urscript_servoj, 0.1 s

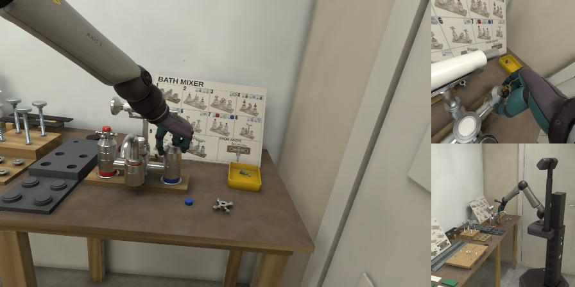R joints -34 36 -40 98 -2 17 60, 642 -11 116, 22 15 -96, 68 -73 4, 32, tips 15 14 124, 15 77 125, 6 45 62, -10 43 56, -22 41 51. Torso joints 604. Base. Camera 35 -284 407, 90 23 -36, 29 -95 12
servoj([-0.5896, 0.6236, -0.7029, 1.7178, -0.0274, 0.2948, 1.0459])
rq_move(171)
set_thumb([0.015, 0.014, 0.124])
set_index([0.015, 0.077, 0.125])
set_middle([0.006, 0.045, 0.062])
set_ring([-0.010, 0.043, 0.056])
set_little([-0.022, 0.041, 0.051])
set_torso([0.604])
set_base([0.000, 0.000, 0.0000])

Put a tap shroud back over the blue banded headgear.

rq_move(140)
set_thumb([0.015, 0.006, 0.124])
set_index([0.015, 0.086, 0.125])
set_middle([0.006, 0.044, 0.068])
set_ring([-0.010, 0.042, 0.060])
set_little([-0.022, 0.041, 0.054])
